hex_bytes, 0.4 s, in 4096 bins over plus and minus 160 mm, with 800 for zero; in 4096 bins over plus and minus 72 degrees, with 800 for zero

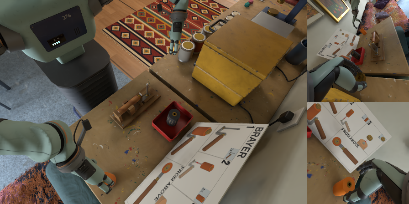R -135 515 32, 0 100 1, 72 0 -69, 67, tips 12 0 104, 18 79 106, 3 79 106. L 101 479 530, 0 100 0, 1 0 100, 20, tips 13 -22 104, 18 -56 105, 3 -55 105. Base. Camera 644, 3 88 48, 100 -4 0

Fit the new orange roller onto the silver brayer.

78A861A658008008002BE800800800800800800800800800800800800800800800EE3800800800800800800800800800800800800
